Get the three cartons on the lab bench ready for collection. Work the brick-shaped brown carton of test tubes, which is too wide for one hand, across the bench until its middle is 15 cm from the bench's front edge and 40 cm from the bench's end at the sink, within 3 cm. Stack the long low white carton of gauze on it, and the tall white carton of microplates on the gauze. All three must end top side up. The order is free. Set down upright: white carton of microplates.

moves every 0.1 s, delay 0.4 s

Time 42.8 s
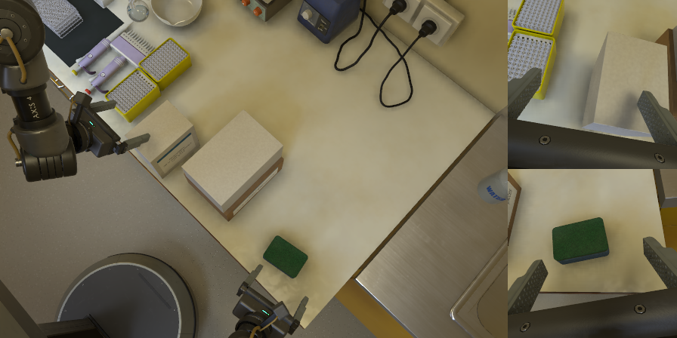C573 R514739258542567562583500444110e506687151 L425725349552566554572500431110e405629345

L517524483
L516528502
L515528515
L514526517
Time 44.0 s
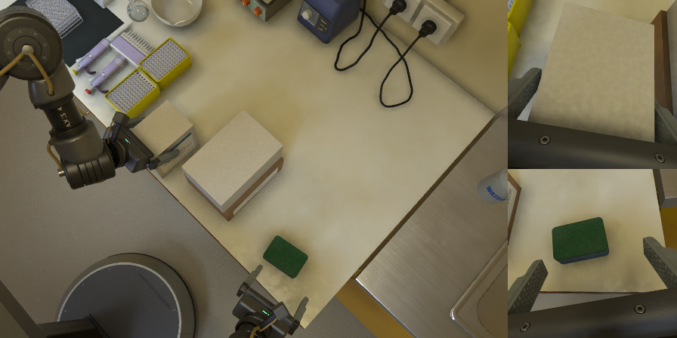C573 R514740258542567562583500444110e506687151 L440739345552567553571501430110e407640344

hold
L500500501500500500460
L500500501500500500490
L500500501500500500490
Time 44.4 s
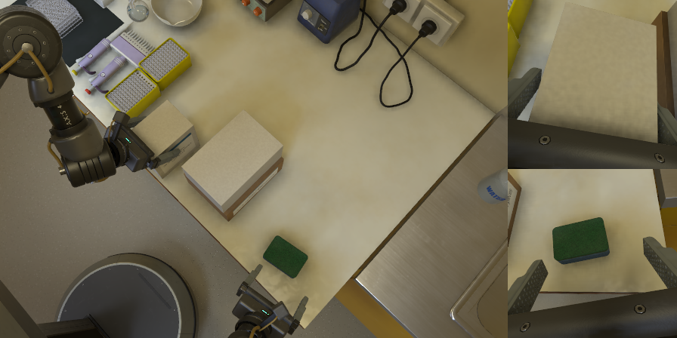C573 R514739258542567562583500444110e506687151 L440739345552567553571500430102e407640345

L500500501500500500490
hold
hold
hold
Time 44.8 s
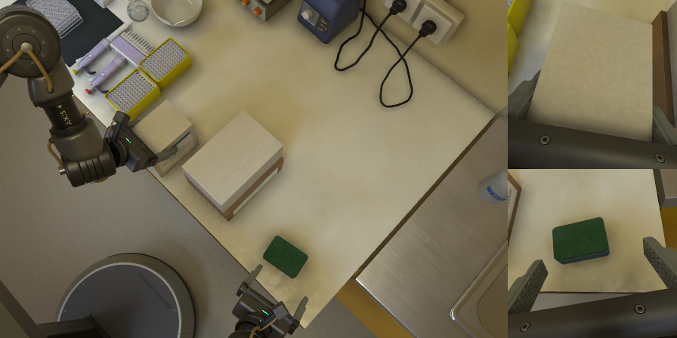C573 R514739258542567562583500444110e506687151 L440739345552567553571500430093e407640345

R500500500
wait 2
L499494500e495497504
L499486500e493492506
L500474500e495479502
L500464499
L500453499
L500446499
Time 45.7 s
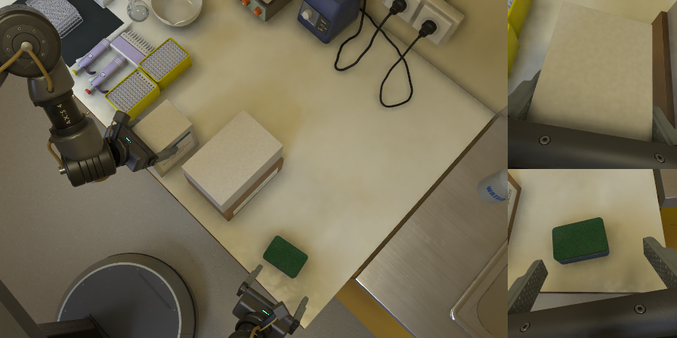C573 R514740258542567562583500444110e506687151 L440738345552567553571500430093e405639346

L502442500e484446495
L505442499e481446494
L515447494e485453489
L527454488e492463484
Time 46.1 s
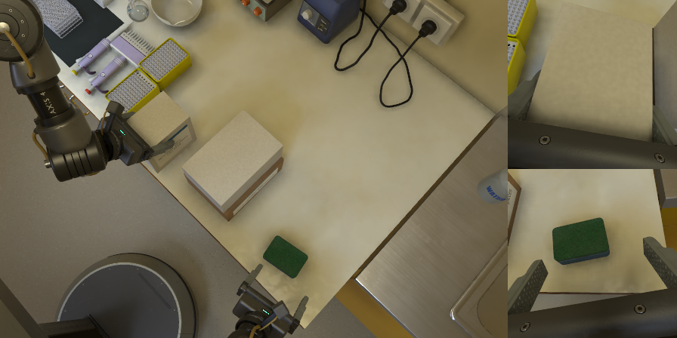C573 R514740258542567562583500444110e506687151 L440725345552567553571500430093e404629346

L541466483e504477479
L550477479e515491476
L553488478e523502473
L552493478500500499500e525507473
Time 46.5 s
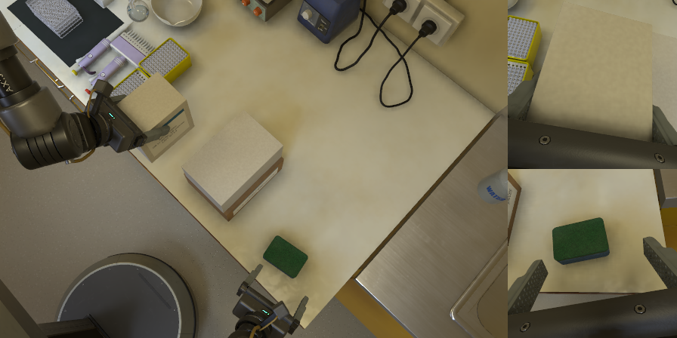C573 R514739259542567562583500444110e506687151 L444701344552567553571500430093e396605342

L551496478e526511472
L549497478
L542499481e521517480
L533499485
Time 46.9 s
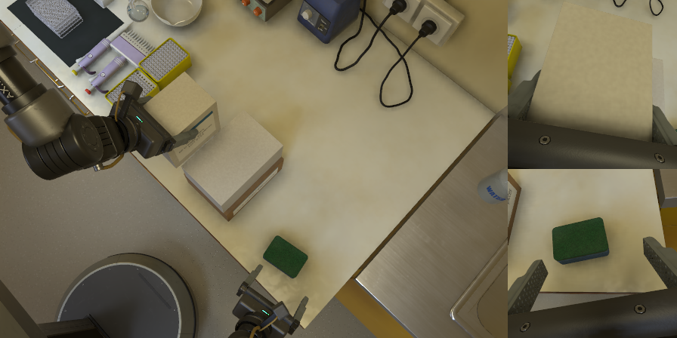C573 R514740258542567562583500444110e506687151 L461694337551567553572501430093e401603335

L518499493
L505498498
hold
hold
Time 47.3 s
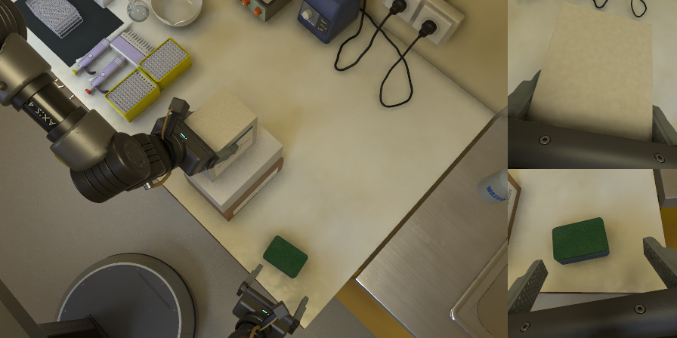C573 R514740258542567562583500444110e506687151 L481693329551567553572500430093e411608325

hold
hold
L500504499
L500509499
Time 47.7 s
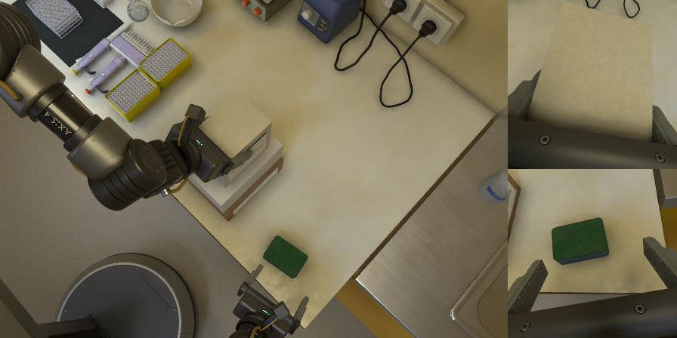C573 R514740258542567562583500444110e506687151 L485693327552567553571500430093e413610323

L499512500
L499513500500499500517
L499508500
hold
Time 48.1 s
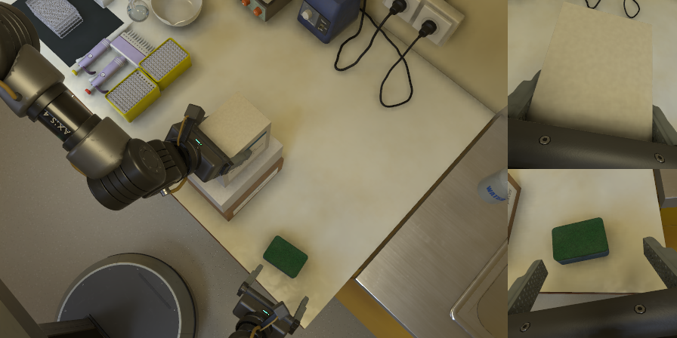C573 R514740258542567562583500444110e506687151 L485694327552567553572500430093e413611323

hold
hold
hold
hold
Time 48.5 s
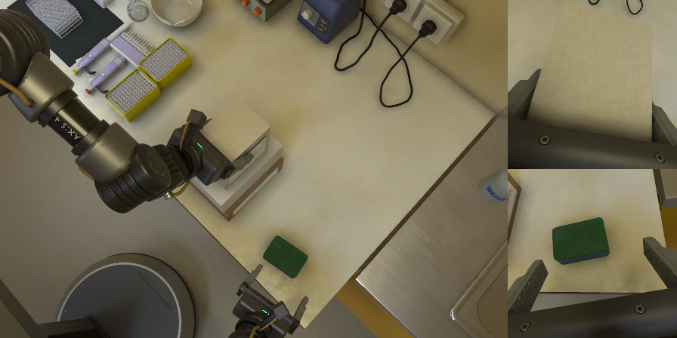C573 R514740258542567562583500444110e506687151 L485699327551567553572500431110e415614323

hold
L494492495
L488482489
L484474484
L482471482e492469485
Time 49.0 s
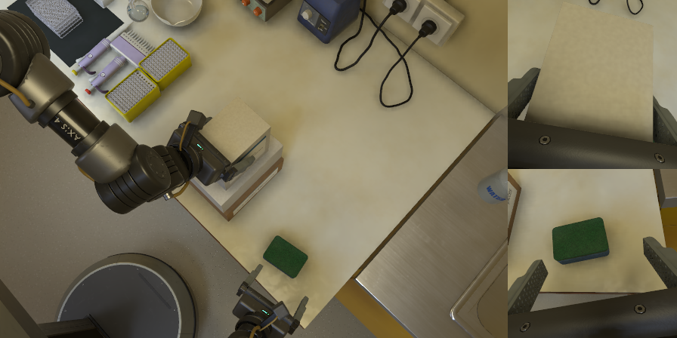C573 R514740258542567562583500444110e506687151 L485699327551567553572500431110e415614323

L479471482e489463479
L476472483e487464480
L470477486500500500500e483464483
L465481491e482466485
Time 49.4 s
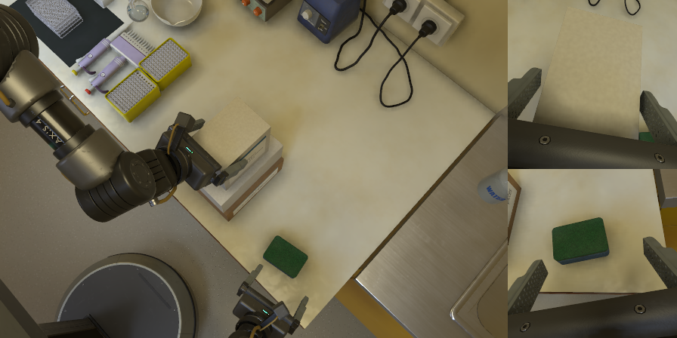C573 R514740258542567562583500444110e506687151 L480690321552567553572500431110e413606320

L466487495e483474490
L472491497
L484495499
hold
